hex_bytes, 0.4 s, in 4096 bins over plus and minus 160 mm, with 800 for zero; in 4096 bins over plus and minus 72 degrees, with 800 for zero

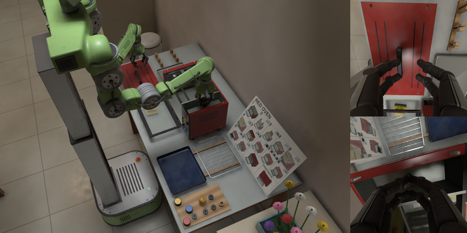R 101 1210 1096, 0 100 -1, -99 0 -16, 0, tips 19 -4 146, 18 7 146, -18 7 146, -18 -4 145. L -293 1321 1559, 0 100 0, 93 0 37, 34, tips 19 25 147, 18 -25 147, -18 -25 146, -18 25 147. Base. Camera 1442, -3 77 64, 100 5 0

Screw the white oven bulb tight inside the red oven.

8407918087FE7F2D60FF880580F8058008008008008008008008008007F97FC7FB7FF803800BB4800800800800800800800800800800800800800800800
